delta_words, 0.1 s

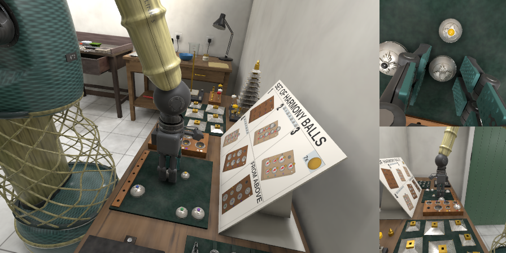R -25 401 409, 1 100 0, -16 0 -99, 41. Camera 429, 4 52 85, 100 -8 0

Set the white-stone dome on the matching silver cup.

R left 1 down 2 tipaway 0
